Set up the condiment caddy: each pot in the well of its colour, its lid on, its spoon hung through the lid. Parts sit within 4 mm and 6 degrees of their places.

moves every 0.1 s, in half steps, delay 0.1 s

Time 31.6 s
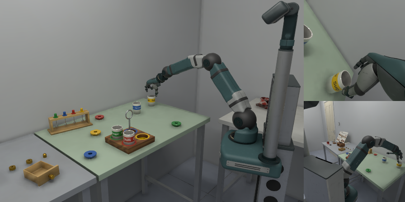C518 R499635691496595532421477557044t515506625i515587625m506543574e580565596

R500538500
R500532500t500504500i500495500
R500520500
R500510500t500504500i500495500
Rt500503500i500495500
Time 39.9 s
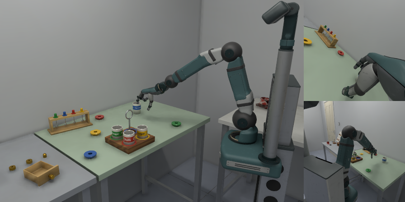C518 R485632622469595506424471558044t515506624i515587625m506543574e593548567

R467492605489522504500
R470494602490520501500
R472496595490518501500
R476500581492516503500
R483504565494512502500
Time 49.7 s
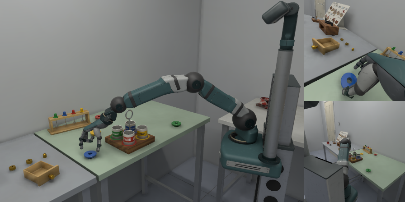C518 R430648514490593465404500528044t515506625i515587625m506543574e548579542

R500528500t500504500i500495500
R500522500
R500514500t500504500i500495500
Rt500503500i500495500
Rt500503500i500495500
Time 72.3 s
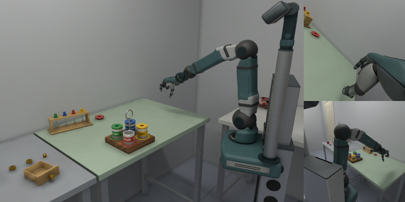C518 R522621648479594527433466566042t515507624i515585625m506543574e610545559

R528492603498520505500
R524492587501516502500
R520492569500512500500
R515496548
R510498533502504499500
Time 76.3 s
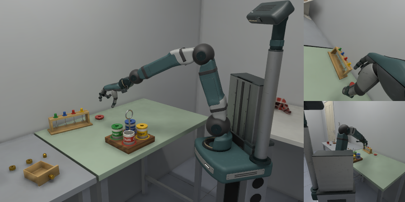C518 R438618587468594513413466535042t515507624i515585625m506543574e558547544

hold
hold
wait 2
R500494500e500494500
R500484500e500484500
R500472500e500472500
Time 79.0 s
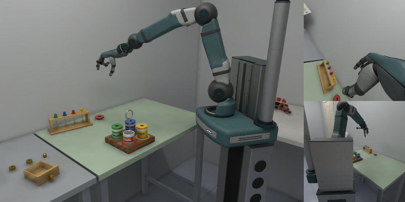C518 R438573587468594513413466535042t515507624i515585625m506543574e558503544

R500464500e498460501
R500472500e496460501
R500482500e496472501
R500492500
hold
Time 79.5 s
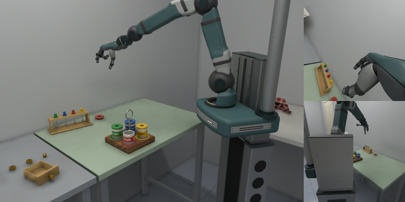C518 R438564587468594513413466535042t515507624i515585625m506543574e558493544

hold
hold
hold
R496516508t500499500i500502500
R491534518502502499500
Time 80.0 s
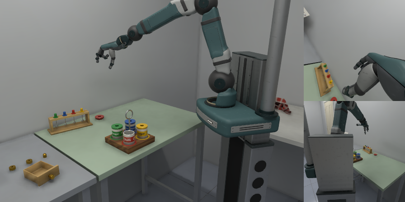C518 R438564587468594513413466535042t515507624i515586625m506543574e558493544

R484558531506500498500
R478576540509498497500
R476588545513496493500
R476592547514494491500
R475592549515492488500
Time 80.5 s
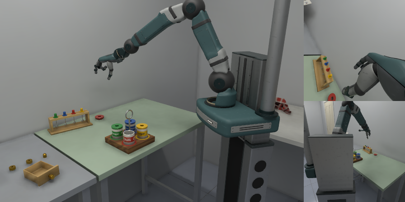C518 R433583597472594519411467531043t515507624i515587625m506543574e546498550

R475592549516492486500
R475592549515490484500
R473592550513490483500
R473592550510490481500
R473590550510490480500
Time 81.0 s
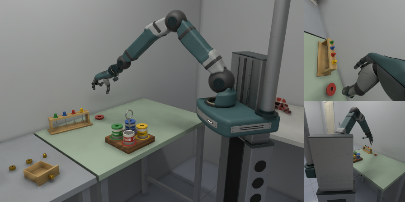C518 R426609611484594530404478519043t515507624i515587625m506543574e528511560

R475590549507490478500
R474592547505490479500
R476592545504492482500
R478586540501494485500
R485574531501496491500
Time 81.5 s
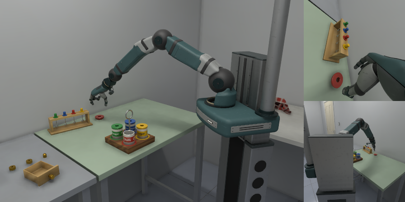C518 R419634624500594534401497510043t515507624i515587625m506543574e514533571

R490560520501498496500
R493542511
R496526506
R499512503
hold
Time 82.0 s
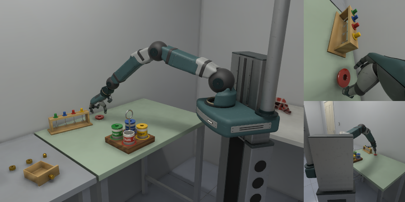C518 R417647628503594534400500509043t515507624i515587625m506543574e509547575

hold
hold
R502510499
R502520499500500500500
R502526499
R500528500t500504500i500494500
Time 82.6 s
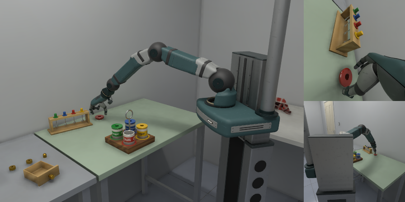C518 R418649628503594534400500509043t515507624i515587625m506543574e508549575

R500522500
R500512500t500504500i500494500
Rt500504500i500495500
R500502500i500495500
Rt500499500i500499500
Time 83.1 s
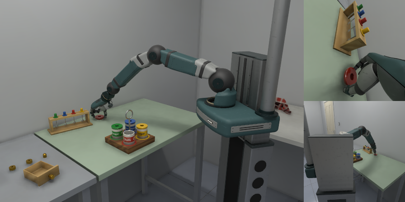C518 R418654628503594534400500509036t515511624i515580625m506543574e507552576

Rt501503500i501496500m500500499
Rt501508500i501493500m500500497
hold
Rt500509499i500492499m500500497
Rm500500497
R500498500i501491499m500500497
R501484497m500500497
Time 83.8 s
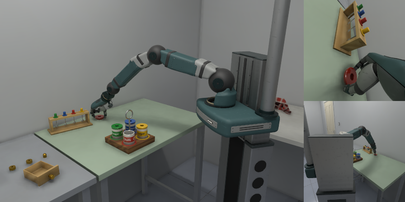C518 R418654628503594534400500509034t515512624i515579625m506544570e507552576

R503468490
R514454467500498500500m500500497
R522448443500494500500
R529450422500490500500m500500497
R533458408500490500500
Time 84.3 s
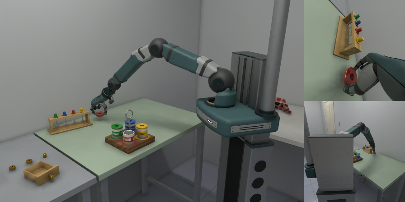C518 R420645621502594534400500506034t515512624i515578625m506544565e510541572

R532464399499488498500
R532468398499486498500m500501499
R529470396499486498500
R528472394499484498500
R528474393499484498500
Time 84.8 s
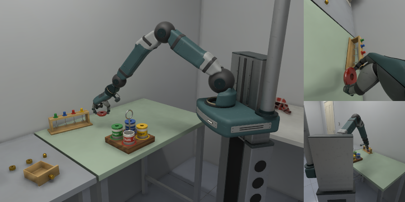C518 R429635595498594535400500494034t515512624i515578625m506544563e516522560

R528474393497484499500
R528474393499484498500
R530474394499482498500
R535474394500482500500
R537474396500482500500
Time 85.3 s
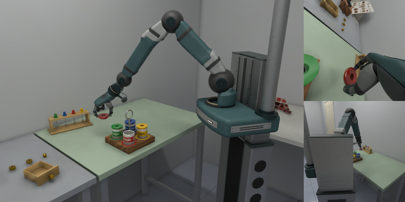C518 R437628567493594534402500478034t515512624i515578625m506545563e524511547

R543476395499480498500
R549478400499480498500
R561482408499482498500
R573490419497484499500
R583504441497488499500
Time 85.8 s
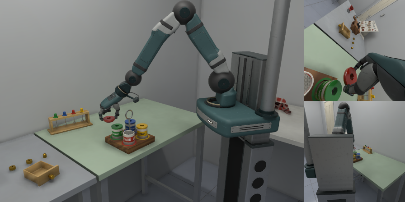C518 R450622541487594532408501461034t515512624i515578625m506545563e536502537

R585520464499492498500
R572532483
R554536498
R536532504
R519522506500502500500
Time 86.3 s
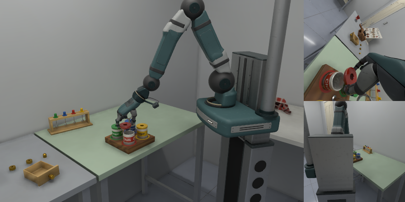C518 R470628533486594531411501455034t515512624i515578625m506545563e542498534

R508512504
R503504501
hold
hold
R500506500498502501500
R500514500
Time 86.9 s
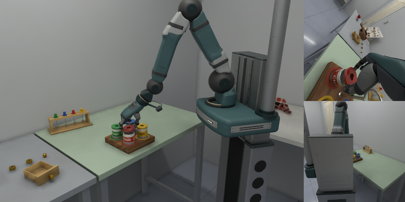C518 R472631533486594531410501456034t515512624i515578625m506545563e540499534

R500518500
R500518500
R500514500
R500506500
Rt501508499
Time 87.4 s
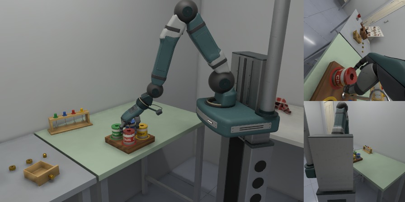C518 R472635533486594530410500457034t515512624i515578625m506545563e536502534

hold
hold
Rt500504500i500496500
Rt499500500i500500501
R501496502t500498500i500502500
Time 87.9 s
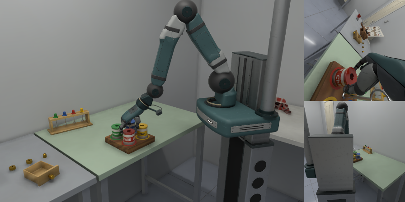C518 R473635533486594530410500457035t515512624i515579626m506545563e535502534

R500492500t500496500i500504500
R500482500t500495500i500506499m500499503
R496474499t500507500i500494499m500499511
R483474500499502503500t500513500i500489500
R466478499t500513500i500488500
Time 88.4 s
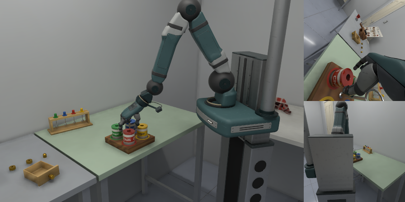C518 R472631533485594530410500457034t515512624i515579625m507543570e539500534

R444484503499504503500t500511500i500489500
R424488508497506503500t500508500i500495500
R411490517498508505500t500502500i500496500
R406492527498508505500t500503500
R407494537499510504500t500501499i500496499
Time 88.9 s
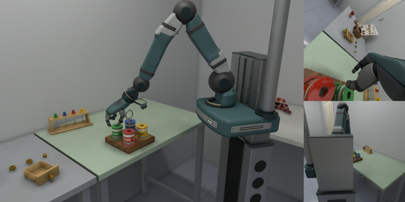C518 R453627536484594529408496462016t515525624i515567625m507543574e535502535

R409494547499512504500t501506499i501493499m500500498
R411494555498512505500t500501500i500499500m500500501
R415494560499514503500t500504500i500497500m500500499
R420494567499512503500t499499501i499504501m500500501
R424494572499512504500
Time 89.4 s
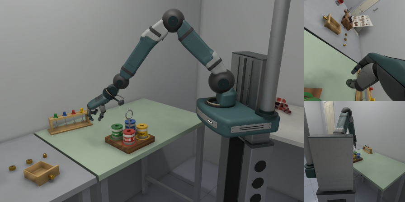C518 R429626550485595529404493473009t515529624i516563625m507543573e523511540

R427494575499512503500
R430494578501512502500t500499500i500501500
R433492579501512502500
R433492581501512502500
R434494583501510502500
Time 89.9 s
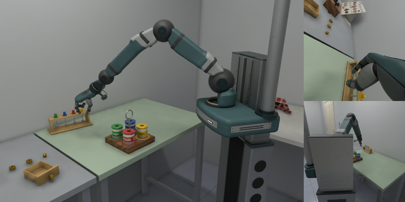C518 R409624570487595530402492484012t515527624i515566626m507543574e514521548

R438496582501510502500
R439498579501510502500
R444502575501508502500
R454506561501506502500
R462508549500504500500
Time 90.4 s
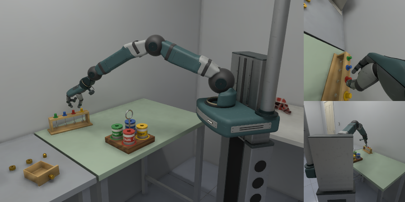C518 R393624591490595531401492493013t515527624i515566626m507543574e505538557

R475510532500502500500
R485512518501502502500
R494508508
R499502503
hold
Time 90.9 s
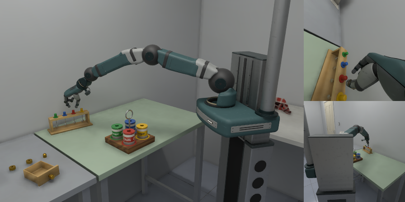C518 R388626597491595531400492495013t515527624i515566626m507543574e501550560

hold
R500510500
R503520501
R503528501
R500528500t500506500i500494500
R500522500
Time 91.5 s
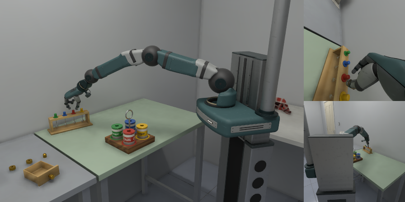C518 R388630597490595531400492495013t515527624i515566626m507543574e501551560

R500514500t500505500i500494500
R500506500t500505500i501494500
Rt500505500i501494500
Rt500502499i500497499
Rt501505498i501494497m500500498
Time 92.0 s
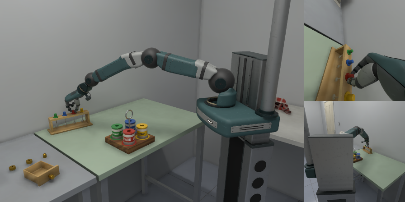C518 R388633597490594531401491495003t515534625i516559626m507543574e500553561

Rm500500497
Rt501507498i501493498m500500497
Rm500500497
hold
R500496500m500500497
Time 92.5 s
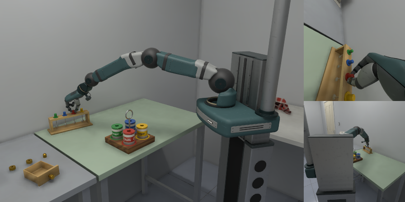C518 R388633597490594531400492495002t515534624i516558626m507544570e500553561

R500484500
R500466500499500498500
R500446500501498497500
R500434500501498497500
R500434500499500498500
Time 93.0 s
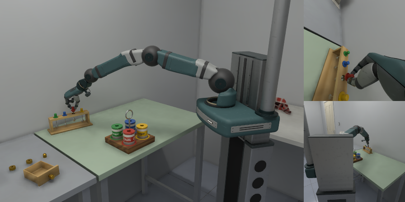C518 R388626597491595531400493494002t515534624i516558626m507544568e501550560

R501442497
R511460490
R528478477500498500500m500500499
R548486462500496500500
R566488447500494500500
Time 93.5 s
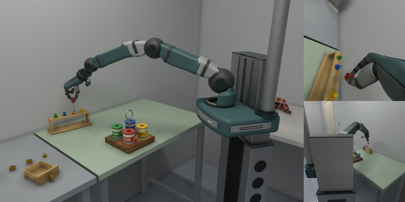C518 R391613595491595531400493494002t515534624i516558626m507544567e505540559

R577490435500494500500
R583494430499494498500
R585494429499492498500
R585494427499492498500
R585494429499492498500
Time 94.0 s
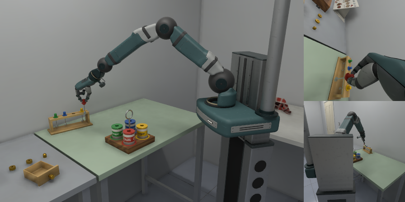C518 R411611578489594531401493487002t515534624i516558626m507544567e518517550

R585494429499492498500
R585494429499490498500
R585496429499490498500
R586496431499490498500
R586496431499490498500
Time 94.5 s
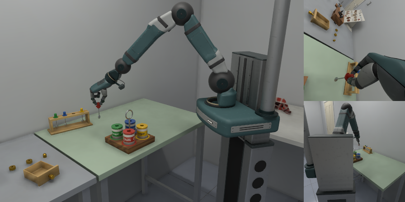C518 R435609559486594530403493479002t515534624i516558626m507544567e535503543

R587496433499488498500
R587496435499488498500
R586498438499488498500
R583502441499488498500
R572508451499488498500
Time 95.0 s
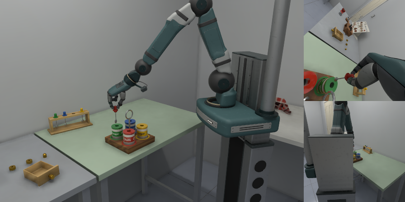C518 R459608542483594528405493468002t515534624i516558626m507544567e553494537

R556512461499490498500
R536514475
R521514486
R510510492499498498500
hold
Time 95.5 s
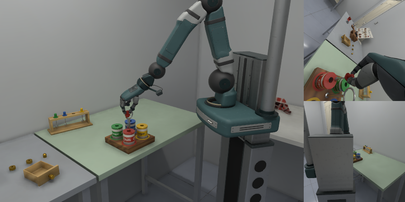C518 R472611534482595527408493462002t515534624i516558626m507544567e560492535

hold
hold
R498506501499500503500
R501512502
R501522502499500503500
